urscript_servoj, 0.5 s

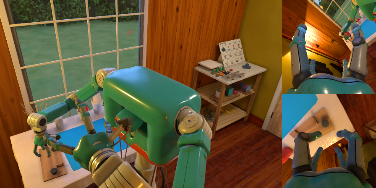R joints 12 47 -15 105 50 -100 25, 381 -400 203, -2 1 -100, 100 0 -2, 54, tips 0 -34 123, 34 0 123, 0 33 123, -34 0 123. L joints 61 43 5 88 -53 89 -128, 435 202 754, -13 -99 -11, -98 14 -14, 126, tips 0 73 123, 73 0 123, 0 -73 123, -73 0 123. Torso joints 615. Base. Camera 611 606 1101, -59 -64 -50, -75 67 3
servoj([0.2110, 0.8226, -0.2622, 1.8282, 0.8759, -1.7527, 0.4364]) # right
rq_move(146) # right
set_thumb([0.000, -0.034, 0.123]) # right
set_index([0.034, 0.000, 0.123]) # right
set_middle([0.000, 0.033, 0.123]) # right
set_ring([-0.034, 0.000, 0.123]) # right
servoj([1.0691, 0.7502, 0.0898, 1.5353, -0.9184, 1.5606, -2.2289]) # left
rq_move(0) # left
set_thumb([0.000, 0.073, 0.123]) # left
set_index([0.073, 0.000, 0.123]) # left
set_middle([0.000, -0.073, 0.123]) # left
set_ring([-0.073, 0.000, 0.123]) # left
set_torso([0.615])
set_base([0.000, 0.000, 0.0000])

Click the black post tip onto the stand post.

servoj([0.2076, 0.8242, -0.2600, 1.8286, 0.8767, -1.7496, 0.4343]) # right
set_thumb([0.000, -0.033, 0.123]) # right
servoj([1.0716, 0.7481, 0.0865, 1.5342, -0.9209, 1.5590, -2.2297]) # left
set_base([0.002, 0.002, -0.0356])
